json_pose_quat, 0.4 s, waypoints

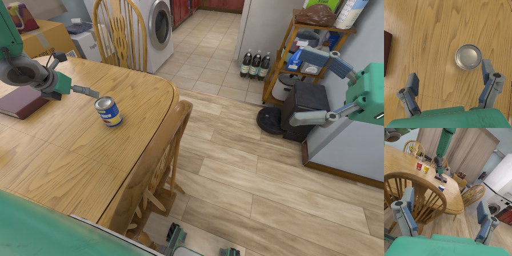R 391 -55 1142, 3 100 -7, 96 -1 28, 116. L 411 563 928, 51 18 -84, 32 -95 -1, 116. Base. Head 20 50. Camera 115 28 1303, 60 22 -77, 34 -94 0
{"right": {"position": [0.391, -0.055, 1.142], "rotation": [0.400, -0.448, -0.579, -0.552], "gripper": 0.116}, "left": {"position": [0.411, 0.563, 0.928], "rotation": [0.050, -0.947, -0.156, -0.275], "gripper": 0.116}, "base": [0.000, 0.000, 0.000], "head": [0.350, 0.874]}

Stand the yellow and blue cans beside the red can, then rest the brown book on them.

{"left": {"position": [0.421, 0.511, 0.927], "rotation": [0.034, -0.954, -0.107, -0.277]}, "head": [0.352, 0.873]}
